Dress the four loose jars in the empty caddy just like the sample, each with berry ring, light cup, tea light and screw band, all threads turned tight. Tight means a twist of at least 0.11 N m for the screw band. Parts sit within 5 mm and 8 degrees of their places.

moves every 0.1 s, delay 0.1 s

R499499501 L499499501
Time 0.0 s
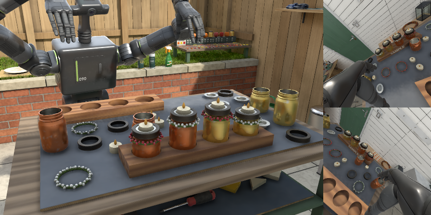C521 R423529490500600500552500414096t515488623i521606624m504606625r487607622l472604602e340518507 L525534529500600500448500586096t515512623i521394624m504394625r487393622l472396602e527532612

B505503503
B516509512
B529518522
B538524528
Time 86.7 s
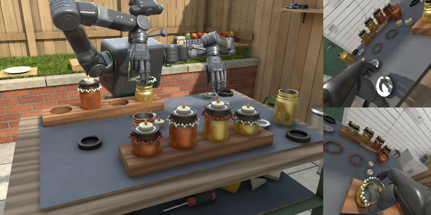C521 R485573523500600498508498400089t515493625i524599626m506596625r490540561l479540555e417510507 L559592556500600499488501599096t515509624i522397625m505398625r488417620l473408608e593561649

Lr502532453l505544453
Lr501510471l501515459
Lt500501500r501501491l500500482
Lr500500498l500498495
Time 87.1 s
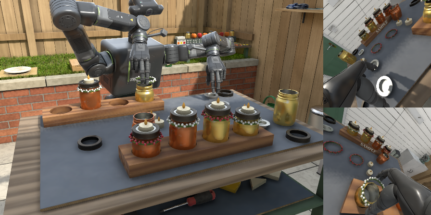C521 R485573523500600498508498400089t515493625i524599626m506596625r490540561l479540555e417510507 L559592556500600499488501599096t515512623i523394624m506394625r490460571l478462564e593561649

R498500500 L498501500t500496501i500504501m500505500r500500496l501500497
R497502499 L498507501t500490501i500510501m500510500
R497506499 L498512501t500493501i500507501m500511500r500500497
R497511499 L499516501t500495501i500505500m500505500l500500499
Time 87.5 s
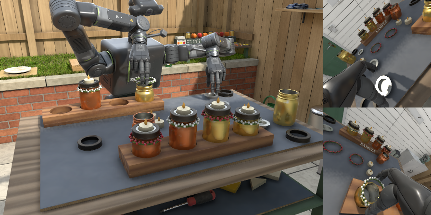C521 R484574523500600498508498400089t515493625i524599626m506596625r490540561l479540555e417510507 L559594556500600499488501599090t514507624i523402626m506401625r490460567l479461560e593562649

R498514499 L499515501i500504500m500503500e499501504
R498516499 L499512501m500502500e499501503
R499515500 L499506500
R499512501 Lt500500499
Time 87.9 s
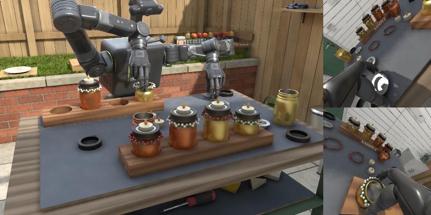C521 R484580522500600498508498400089t515493625i524599626m506596625r490540561l479540555e419512505 L559600556500600499488501599082t515503625i523406625m506406625r490460566l479461560e593563650

R499507501 L499500500t500498499
Lt501500500i500501500m500501500
Lt500497501i500502500m500503500r500499498l500500498
Lt500499500i500499500m500499500r500499500l501500500
Lm500499500l500500501
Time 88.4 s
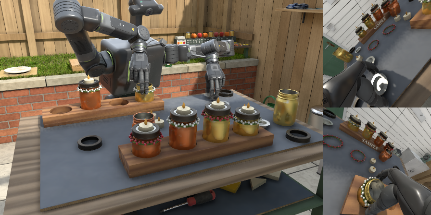C521 R484583522500600498508498400089t515493625i524599626m506596625r490540561l479540555e421512505 L559601556500600498488502599078t515501625i523408625m506408625r490460565l479461559e593564650

Rt499502500m500498500 Lt500499499i500504500m500504500r500500501l500500501
Rt500501500i500499500m500499500 Lt500497500i500504500m500505500
Rt500499500i500501500m500501500 Lt500496500i500504500m500505500
Rt500498500i500502500m500502500 Lt500495500i500504500m500505500
Rt500498500i500503500m500503500 Li500505500m500505500
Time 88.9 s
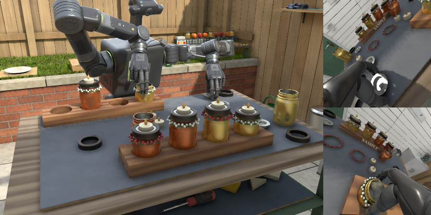C521 R484583522500600498508498400091t515492624i524599626m506596625r490540561l479540555e420512505 L559601556500600499488501599072t515498625i523410625m506411625r490459566l479461560e593564650

Rt500498499i500503500m500503500 Lt500496500m500505500
Ri500503499m500507500r500500502l500500502 Lt500496500i501505500m500505500
Rt500499500i500502499l500500503 Lt500496500i501505500m500505500
Rr500500503 Lt500496500i500505500m500505500
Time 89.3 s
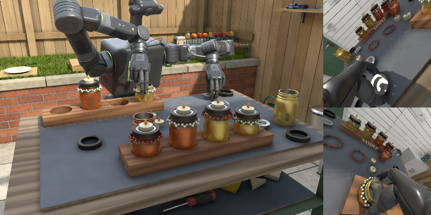C521 R484583522500600498508498400096t515490623i524603625m506601625r490540561l479540555e420512505 L559601556500600499488501599062t515493624i523416625m506417625r490459566l479461560e593564650

Ri500504499l500500502 Lt500501500i500505500m500499500
Rr500500502 Lt500497500i500501500m500501500
Rl500500501 Lt500494500m500502499r500500497l500500498
Rr500500501
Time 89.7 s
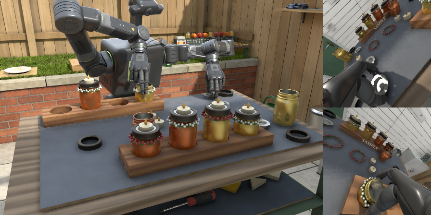C521 R484583522500600498508498400096t515489623i524603625m506605625r490540565l479539558e420512505 L559601556500600499488501599060t515494624i524420626m506418626r490459566l479461560e593564650

R499500500 Li499502500m500503499r500500497l501500497
Lr500500497
R498500500 Ll501499498
Lr500499498
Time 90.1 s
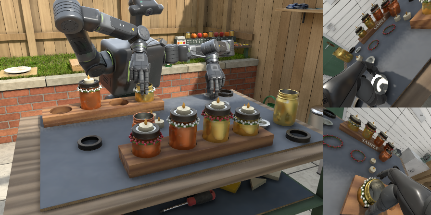C521 R484583522500600498508498400096t515489624i524604625m506605625r490540565l478539559e421512504 L559601556500600499488501599058t515492624i524419626m506419625r490460562l479461556e593564650

hold
R499497500
R499491500l500500501
R499483500 L499497501
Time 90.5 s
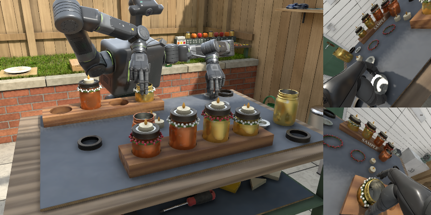C521 R484583522500600498508498400096t515489624i524604625m506605625r490540565l478539559e420512504 L559601556500600499488501599058t515492624i523419626m506419625r490459561l479460555e593564650

R500472500 L499491501
R503465496500499500500 L496484499
R511459486e491495506 L489476496500501500500
R519462475500499500500e498498503 L479472491
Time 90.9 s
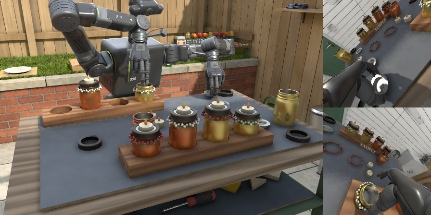C521 R485571521500600499509499400096t515489624i524604625m506605625r490540565l478539560e417511506 L558596556500600498488502599058t515492624i523419626m506419625r490459561l479460555e593563649

R526468465500499500500e506501498 L467471485500503500500
R530476460e514504495 L457473481500503500500
R533482457500499500500e518505494 L452476479500504500500
R534487457499498499500e522507493 L450480479500504500500
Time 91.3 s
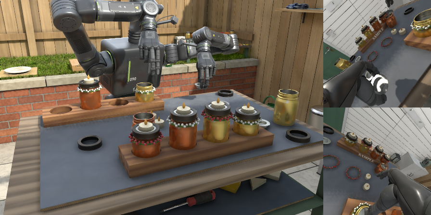C521 R497559506499600499510499401096t515489624i524604625m506605625r490540565l478539560e418511506 L544585549500600498492502600058t515492624i523419626m506419625r490459561l479460555e594556635

R534490457499498499500e524507493 L451482480500504500500
R534491458e526506495 L449483479499504500500
R532492461499499499500 L449484479500504500500
R527494467499499499500 L450485479500503500500e474476450
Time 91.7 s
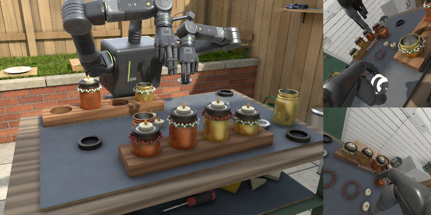C521 R511555488499600499512499401096t515489624i524604625m506605625r490540565l478539560e428513504 L524579540500600498498502600058t515492624i523419626m506419625r490459561l479460555e589545612

R519496477 L450484479500503500500e471475455
R511497488499499499500 L450485480499504500500e468477459
R504498496 L449484480499504501500
L452485480499504501500
